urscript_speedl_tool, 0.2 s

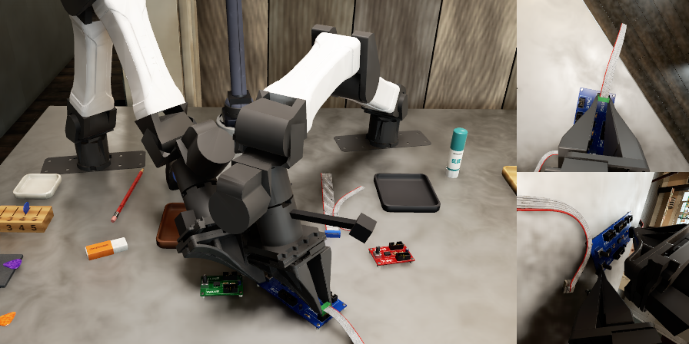R 3 534 599, 36 60 -71, 45 -78 -44, 0. L 85 521 532, 26 94 -23, -72 3 -69, 16. Camera 550, 0 52 86, 100 0 0

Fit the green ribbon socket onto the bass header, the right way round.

speedl(in_tool([0.000, 0.000, 0.000, 0.00, 0.00, 0.00]), a=5) # right
rq_move(255) # right
speedl(in_tool([0.011, 0.007, -0.024, -0.04, 0.01, -0.02]), a=5) # left
rq_move(233) # left
